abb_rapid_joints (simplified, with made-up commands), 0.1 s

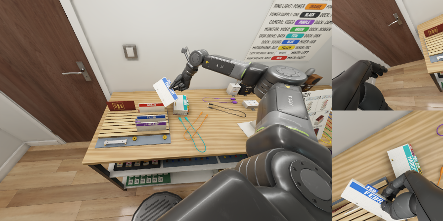R joints 101 66 -99 84 -78 67 -75, 545 -352 206, 22 78 -58, 25 -62 -74, 0, tips 15 40 124, 24 53 126, 6 54 125, -10 42 56, -22 41 51. L joints 32 119 19 117 121 -86 33, 272 340 477, 0 0 -100, -100 0 0, 96, tips 15 12 123, 21 -106 124, 4 -106 125, -13 -107 122, -28 -104 102. Torso joints 309. Base. Head -30 44. Camera 76 -41 582, 61 -36 -71, -50 -87 1
T_ROB_R: MoveAbsJ [101.2,65.9,-99.1,84.4,-77.5,67.1,-75.1], v10, fine, tool0;
T_ROB_R: g_MoveTo 0.0;
T_ROB_R: Set_thumb [15.1,39.6,124.2];
T_ROB_R: Set_index [24.2,52.9,125.7];
T_ROB_R: Set_middle [6.5,53.9,124.8];
T_ROB_R: Set_ring [-10.0,42.0,56.2];
T_ROB_R: Set_little [-21.7,41.4,51.3];
T_ROB_L: MoveAbsJ [32.0,119.4,19.1,117.2,120.9,-86.1,32.7], v10, fine, tool0;
T_ROB_L: g_MoveTo 96.0;
T_ROB_L: Set_thumb [15.0,12.0,123.1];
T_ROB_L: Set_index [21.1,-105.7,124.2];
T_ROB_L: Set_middle [4.0,-106.2,125.3];
T_ROB_L: Set_ring [-12.6,-106.9,121.5];
T_ROB_L: Set_little [-28.2,-104.4,102.2];
Set_torso [308.5];
Set_base [0.0,0.0,0.0];
Set_head [-29.7,43.9];

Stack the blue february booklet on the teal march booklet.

T_ROB_R: MoveAbsJ [95.1,71.7,-96.6,76.3,-65.1,66.7,-80.8], v400, fine, tool0;
T_ROB_R: Set_thumb [17.1,56.6,117.2];
T_ROB_R: Set_index [21.6,44.0,122.0];
T_ROB_R: Set_middle [5.8,46.6,121.1];
T_ROB_R: Set_ring [-10.5,41.6,56.8];
T_ROB_R: Set_little [-21.4,41.4,51.3];
Set_base [-0.1,-0.2,0.0];
